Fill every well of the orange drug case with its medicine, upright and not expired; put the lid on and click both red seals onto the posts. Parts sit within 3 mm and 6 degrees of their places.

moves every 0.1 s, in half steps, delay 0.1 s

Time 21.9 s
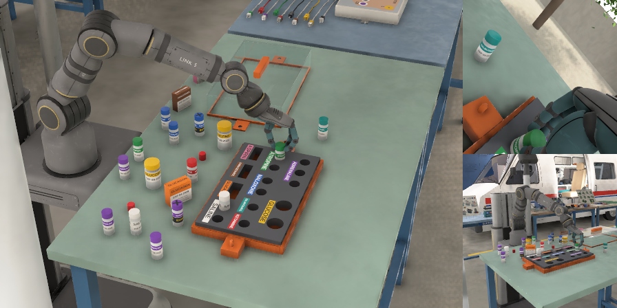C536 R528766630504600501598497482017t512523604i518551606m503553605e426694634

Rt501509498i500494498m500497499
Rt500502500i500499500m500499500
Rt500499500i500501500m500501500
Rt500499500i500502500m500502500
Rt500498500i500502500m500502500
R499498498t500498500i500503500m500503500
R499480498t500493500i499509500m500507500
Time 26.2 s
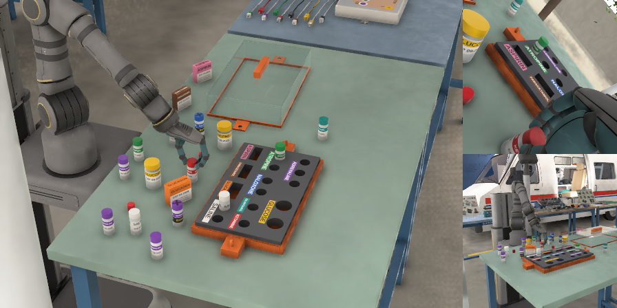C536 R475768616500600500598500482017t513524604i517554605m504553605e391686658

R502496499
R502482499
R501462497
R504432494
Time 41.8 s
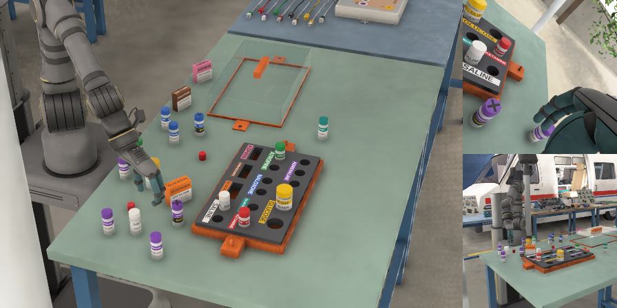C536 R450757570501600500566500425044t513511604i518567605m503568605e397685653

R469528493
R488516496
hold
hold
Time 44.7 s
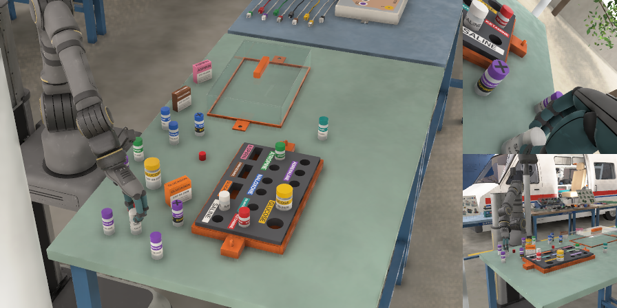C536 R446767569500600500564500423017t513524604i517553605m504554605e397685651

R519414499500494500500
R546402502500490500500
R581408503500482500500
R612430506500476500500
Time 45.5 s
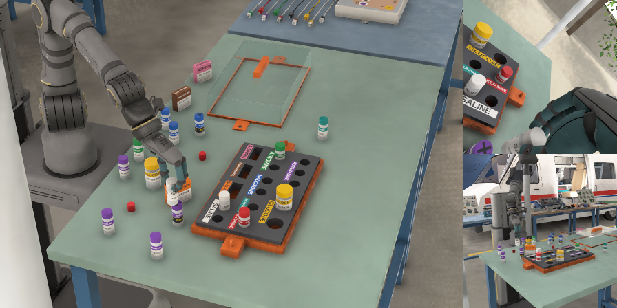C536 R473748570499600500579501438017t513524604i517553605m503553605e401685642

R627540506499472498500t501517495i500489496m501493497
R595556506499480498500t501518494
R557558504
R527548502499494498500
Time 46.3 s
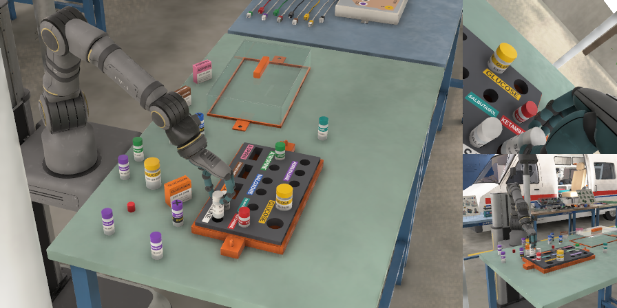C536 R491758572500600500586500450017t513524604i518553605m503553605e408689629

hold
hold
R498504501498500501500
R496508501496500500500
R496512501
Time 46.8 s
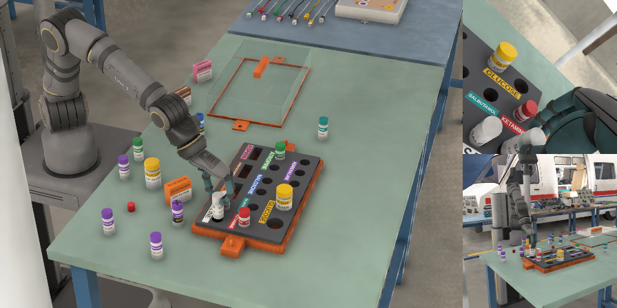C536 R491759572500600499586500450017t513523604i518553605m503553605e408689629

R498514501
R500516500
R500516500
R501516497
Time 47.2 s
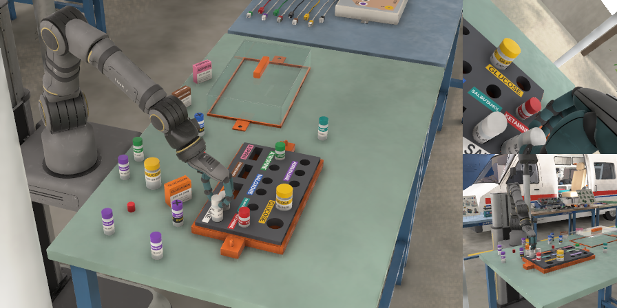C536 R491762572500600498586499450017t513523604i518553605m503553605e408689629

R499514498
R499516498
R500514500
R500516500
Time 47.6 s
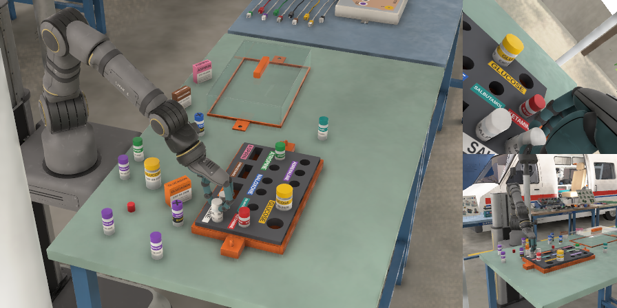C536 R491764572500600498586499450017t513523604i518553605m503553605e409689628

R502514499
R500514500
R502510499
hold
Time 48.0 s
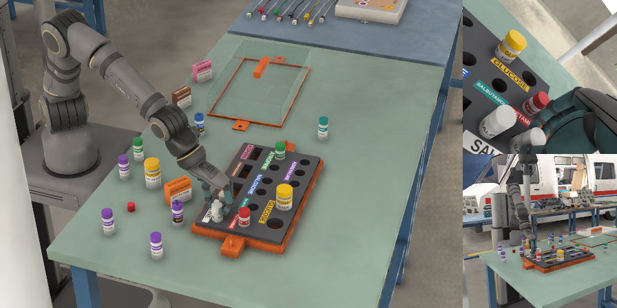C536 R491766572500600498586499450017t513523604i518553605m503553605e409690627

hold
Rt501514496
Rt501516495i499491497
Rt501517494i499490496m501493497
Rt501509498i500495499m500497499
Rt500499500i501500500m500499500
Rt500499500i500501500m500501500
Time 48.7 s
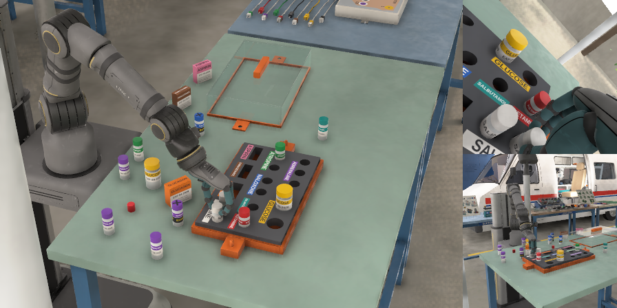C536 R491766572501600498586499450018t513523604i518553605m503553605e409690627

Rt500498500i500502500m500502500
Rt500498500i500503500m500503500
Rt500498500i500503500m500503500
R500492500t500492500i500509500m500509500
R500474500t500491500i500511500m500511500
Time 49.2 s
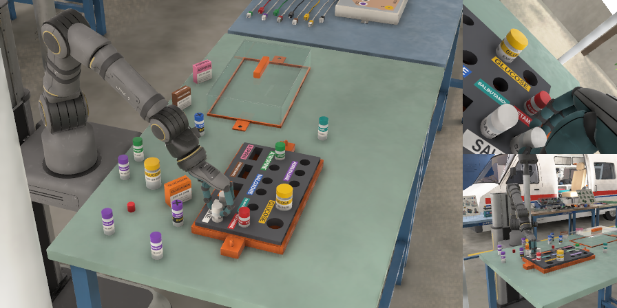C536 R491767572500600498586499450024t513520604i518556605m503557605e409690627

R494452507500504500500
R481430518500510500500
R460428541502520499500i499502500
R438442567502532499500
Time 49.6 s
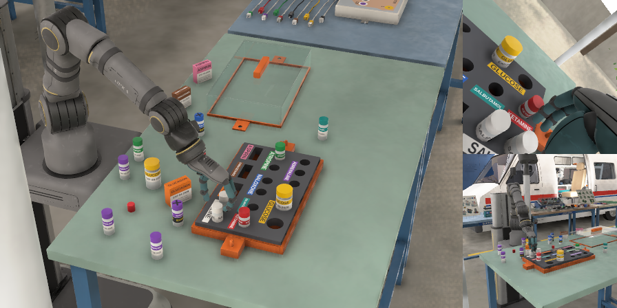C536 R489759573500600498585499447042t513512604i518567605m503567605e406687633

R424466585503540501500
R414488593503546501500e446490637
R415510591503544501500
R422534582503542501500
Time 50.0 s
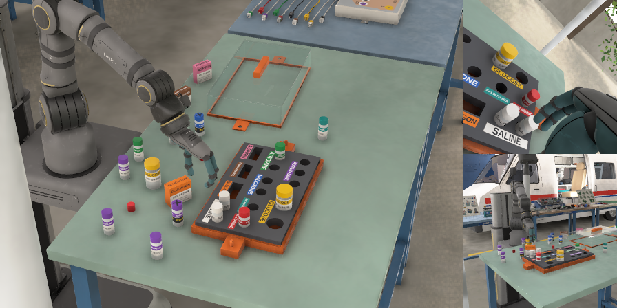C536 R478753586501600499572499431043t513511604i517567605m503567605e398685654

R440548562503532501500
R463552538
R481540518501510502500
hold
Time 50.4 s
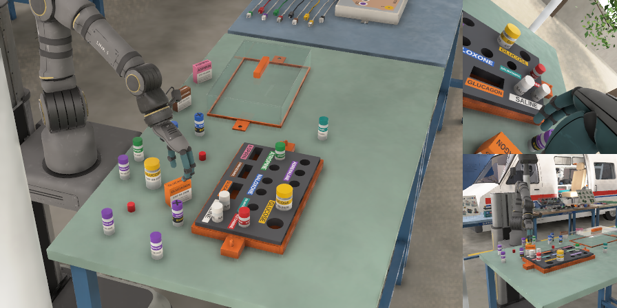C536 R468760596501600500560499420043t513511604i517567605m503567605e395687664

R498512501
hold
hold
hold
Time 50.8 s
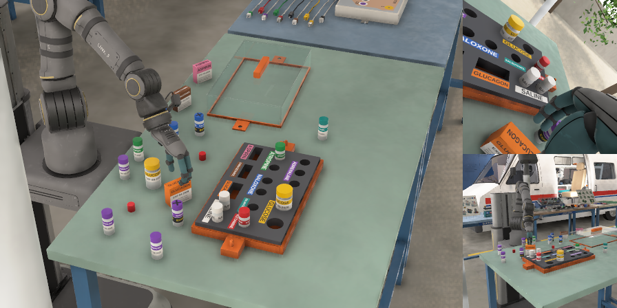C536 R468762597500600500559500419043t513511604i517567605m503567605e395687664

R500514500t500503500i500498500m500497500
R500528500t500506500i500495500m500495500
R499540498m500495500
R501542497t500505500i500495500m500495500
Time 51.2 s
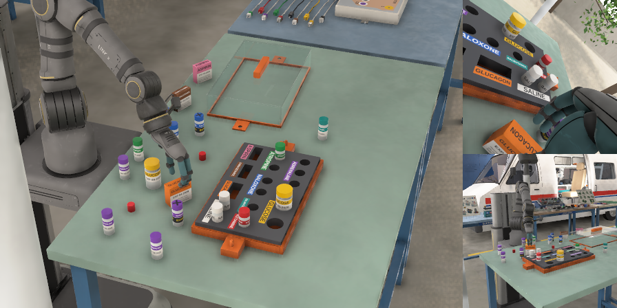C536 R468766597500600500559500419035t513516604i517563605m503563605e396686663

R501530497t500504500i500495500m500495500
Rt500504500m500495500
Rt500504500i500496500m500495500
Rt499504500i500496500m500495500
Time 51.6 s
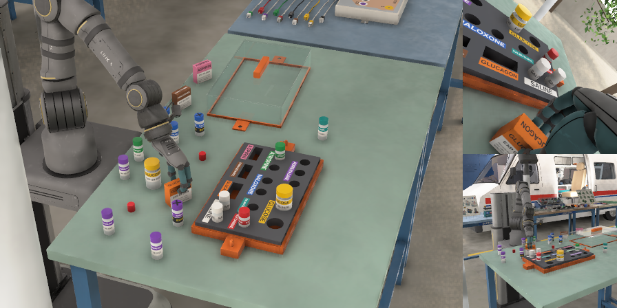C536 R468769597500600500559500419025t513520604i517558605m503557605e398686662

Rt499504500i500496500m500494500
Rt500502500i500496500m500497500
Rt500499500i500495500m500500499
Rt500504499i500499500m501498499
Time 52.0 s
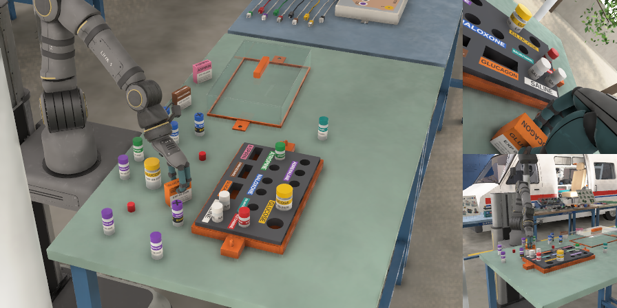C536 R468769597500600500559500419022t513520605i517555605m503555606e398686662

Rt500510498i500497499m501496499
Rt501515496i500495498m500495498
Ri500494498m500495498
Ri500493498m500494498
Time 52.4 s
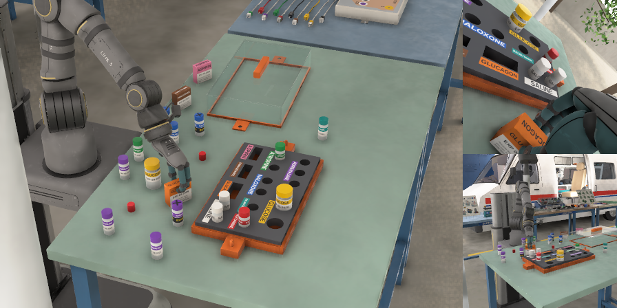C536 R468769597500600500559500419019t513523604i518555605m503554605e398686662

R502490499
R502474499i500492498m500493498
R513454499502494499500
R530438499502484499500
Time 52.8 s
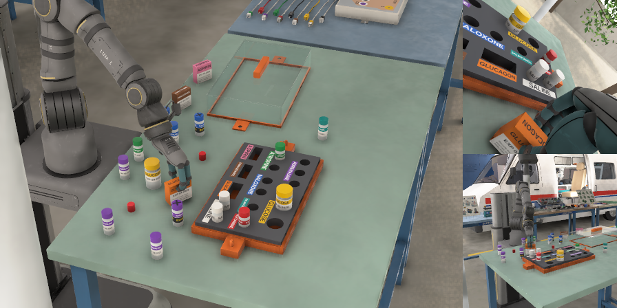C536 R468766597500600500559500419019t513523604i518554605m503554606e397686662

R553436499500472500500
R570448498500464500500
R583466498500458500500
R587482498500454500500
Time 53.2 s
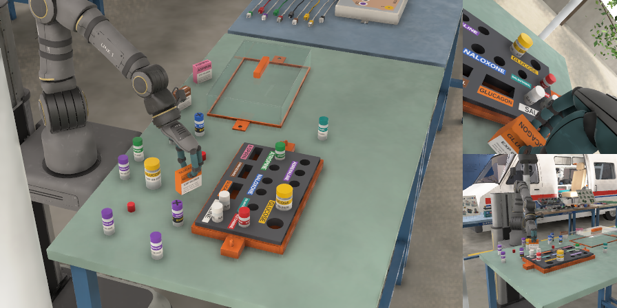C536 R477758597500600500572500431019t513522604i518554605m503554606e397685656

R589492498500452500500
R589498498500452500500
R587500498500454500500
R581500499499458498500
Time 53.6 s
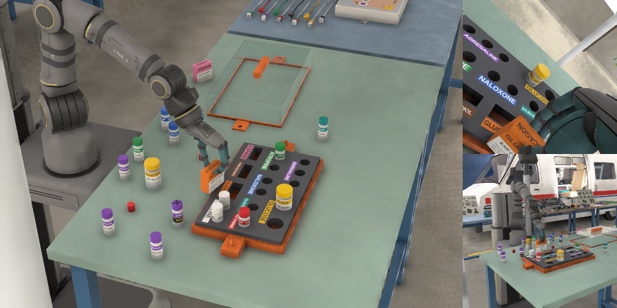C536 R491757596499600500587501451019t513522604i518554605m503554606e403685644

R565506501499466498500
R542518499501478497500
R522522500
R508518499
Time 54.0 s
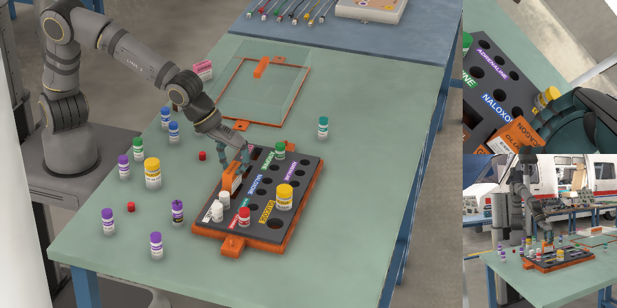C536 R500759596500600500594500465019t513522604i518554605m503554606e408687636

hold
hold
hold
hold
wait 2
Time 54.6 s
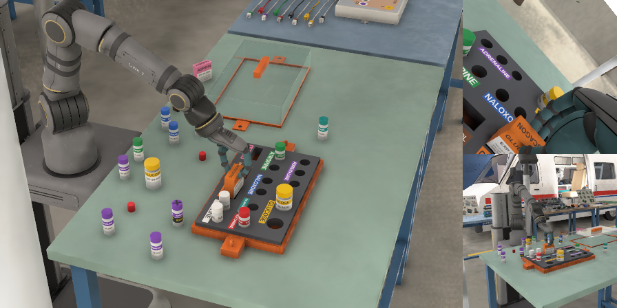C536 R500760596500600500594500466019t513522604i518554605m503554606e408687636

R499498498
hold
hold
R499500498
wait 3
R498498501497494497500
R499496503496490495500
R499498503493490494500
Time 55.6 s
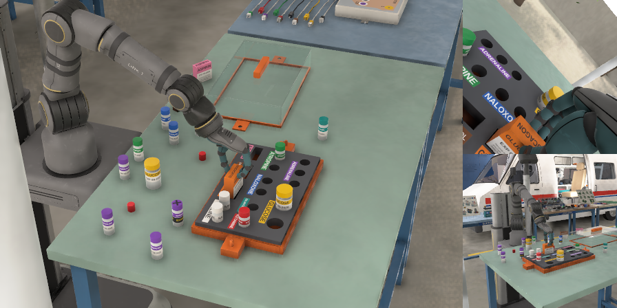C536 R500760597501600499595498468019t513522604i518554605m503554606e408687636

R500502500496492495500
R500508500
R499510498
R500514500
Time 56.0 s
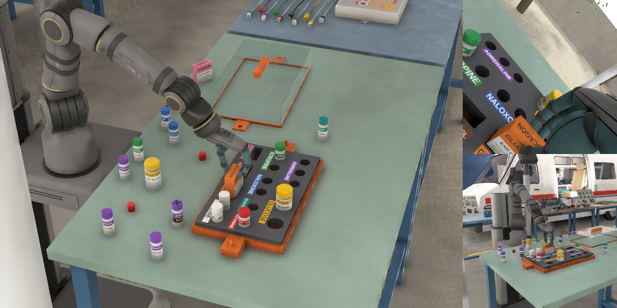C536 R500760597504600497596496471019t513522604i518554605m503554606e407687636

R500514500
R500516500
R499514498
R499516498
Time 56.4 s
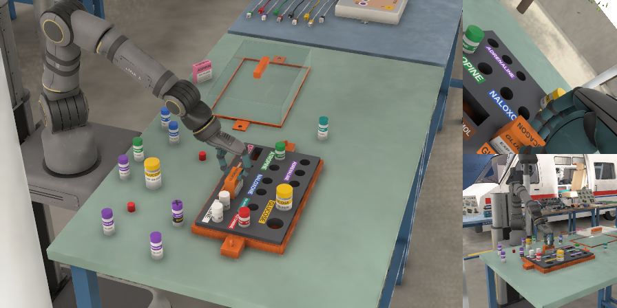C536 R500763597504600497596496471019t513522604i518554605m503554606e408687635

R499514498
R502516499
R502512499
hold
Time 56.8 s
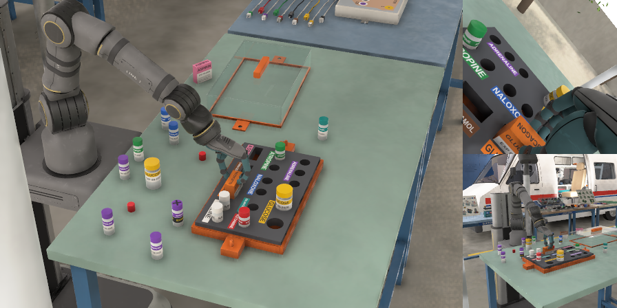C536 R500765597504600497596496471019t513522604i518554605m503554606e408687634

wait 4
Rt500506499i499496499m501496499
Rt500499500i500499500m500499500
Ri500501500m500501500
Rt500499500i500502500m500502500
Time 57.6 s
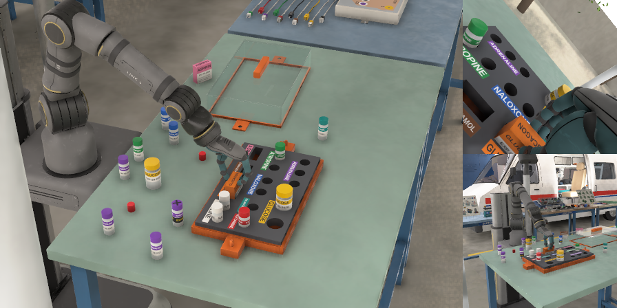C536 R500765597504600497596496471021t513521605i518555605m503554606e408687634

Rt500499500i500503500m500503500
R500498500t500498500i500503500m500503500
R499484498t500492500i500508500m500510500
R496466500500498500500t500487500i500513500m500514499
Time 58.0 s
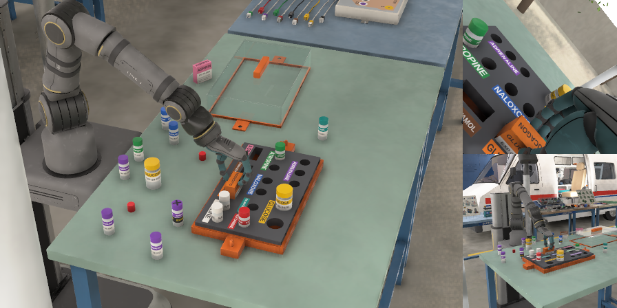C536 R500765597503600497596496471026t513519605i518558605m503557606e408687634

R472452506500490500500t500488500i500513500m500514499
R442450516501478502500i500509500
R412462528501466504500
R393476533501458504500
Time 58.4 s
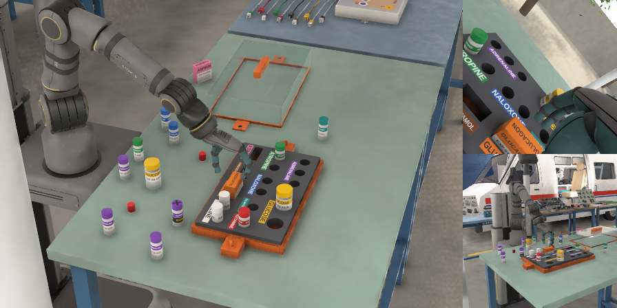C536 R495759598503600498597496477052t513507605i518571606m503572605e403685642

R383488537503454503500
R378494539503452501500
R376496540503450501500e472506577
R376500540503450503500e476510570
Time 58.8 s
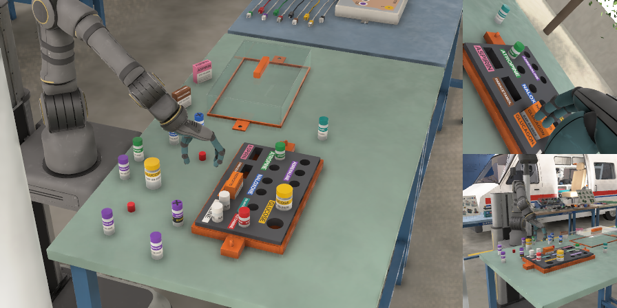C536 R476757604502600499600498501053t513506605i518572606m503573605e397685656

R383502537501454504500e481510557
R393506533501458504500e483510545
R416510526501466504500
R439512519501476504500
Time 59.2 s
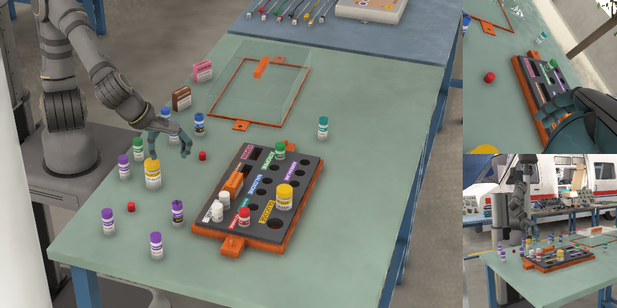C536 R458757610501600499597499526053t513506605i518572606m503573605e394687665

R464510512501486504500
R482506505
hold
hold
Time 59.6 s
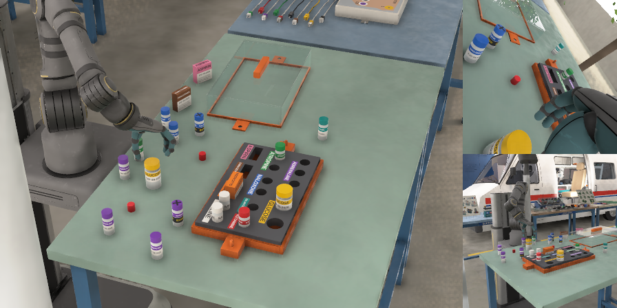C536 R452758612500600500594500533053t513506605i518572606m503573605e394687666

hold
R502516499t500503500i500498500m500497500
R502530499t500505500i500496500m500495500
R502542499t500505500i500496500
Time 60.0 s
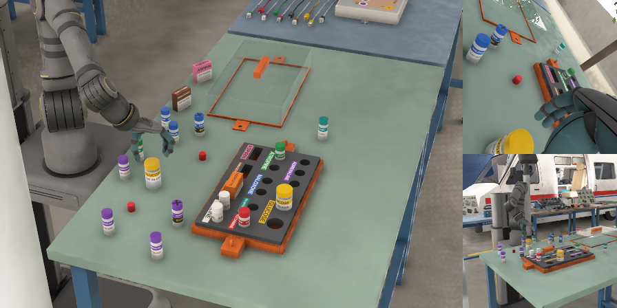C536 R452760612500600500594500534050t513508605i518571606m503570605e394687665

R499540498t500505500i500495500m500495500
R499528498t500504500i500495500m500495500
Rt500504500i500495500m500495500
Rt500504500i500495500m500495500
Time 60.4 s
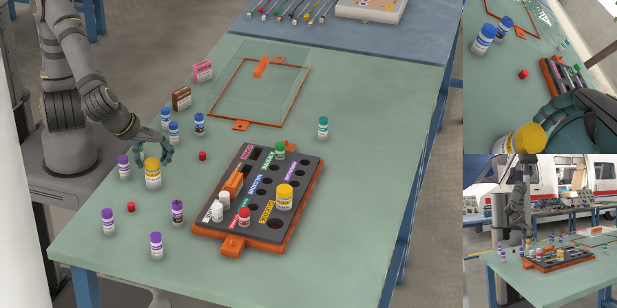C536 R452765612500600500594500534039t513513605i518565606m503564605e394686662

Rt500504500i500494500m500495500
R502500499t500504500i500494500m500495500
Rt500504500i500494500m500495500
Rt500499500i500500499m500495500
Rt500507499i500495499m500499500
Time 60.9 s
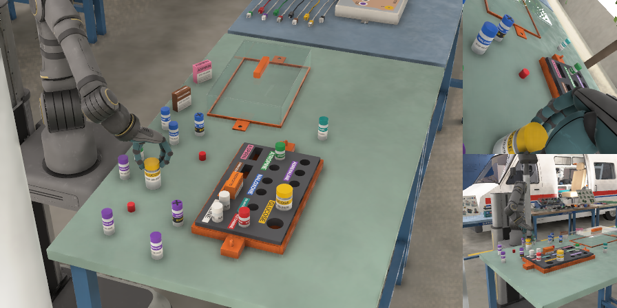C536 R452766612500600500594500534031t513515605i518559606m503559605e394686662

Rt501515497i500491498m501498499
Rt501519495i499489497m501497498
Rt501515497i499491498
Rt501515497i499489498m500495499
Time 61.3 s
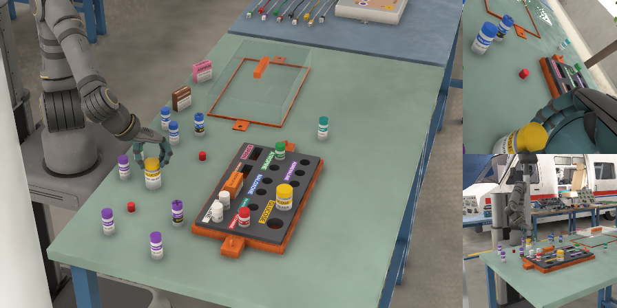C536 R452766612500600500594500534029t513517604i518559605m504559605e394686662

R501490497m500494499
R501474497i500488497
R501446497t501516497m500494498
R504416499t501517496
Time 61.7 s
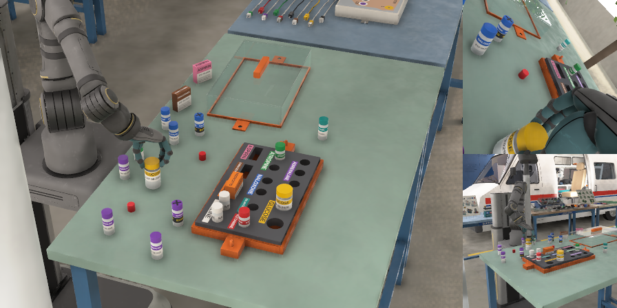C536 R452764612500600500594500534029t513517604i518558606m503559605e394687664

R519400488500506500500t502518496i499489497
R546402469500516500500
R576424451500526500500t502520495i499488497
R599454436500534500500t502521495i499487496m501494498
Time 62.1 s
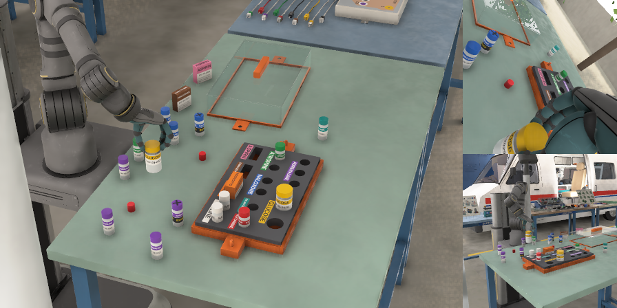C536 R455749609500600500596501529029t513517605i518558606m503558605e394687664

R614478428502540499500
R620494423502542499500
R624498422499544498500
R624500422499544498500
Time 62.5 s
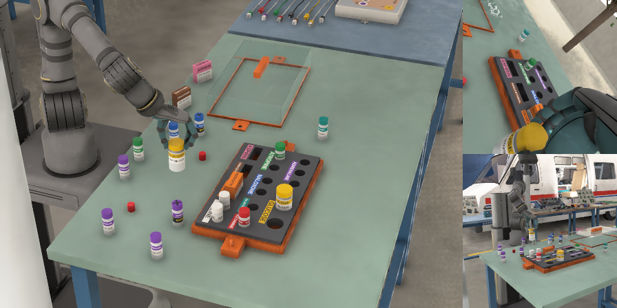C536 R472745598499600501600501509029t513517605i518558605m504558605e399685650

R625500424499544498500
R625500424499544498500
R625502424499544496500
R624502422497544497500e571542402
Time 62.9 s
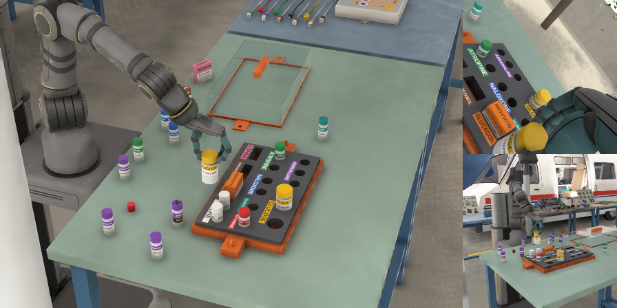C536 R492745586498600501599502485029t513517605i518558605m504558605e406687633

R624504422497544499500
R624508422497544499500
R614522428497542499500
R597546441497534499500
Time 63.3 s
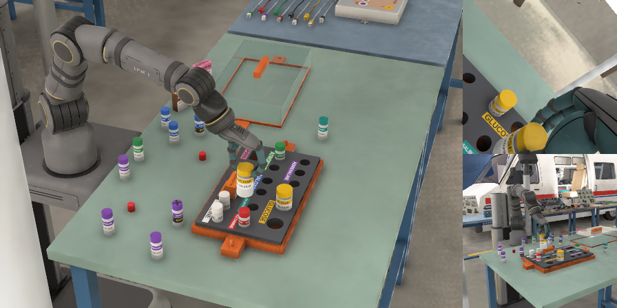C536 R511745574499600501593501462029t513517605i518558605m504558605e421697620

R568560459497524499500
R540562476
R517548489
hold
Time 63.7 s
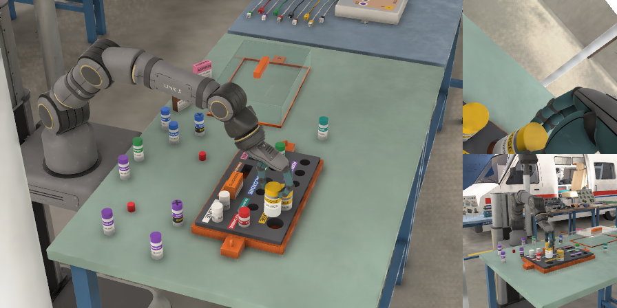C536 R522753568499600500587501451029t513517605i518558605m504558605e430704617

hold
R499504498
hold
hold
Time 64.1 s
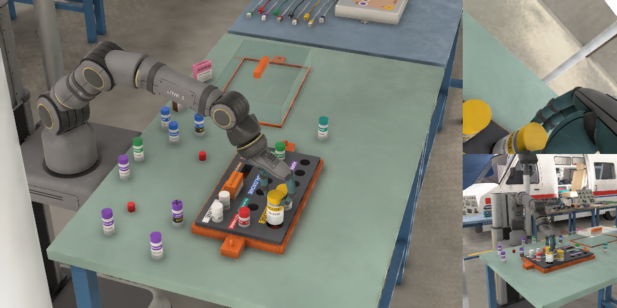C536 R522756567500600500587500450029t513517605i518558605m504558605e430704617

hold
R500500500
R500504500
R500510500502500499500t503521495
R500514500
R500514500
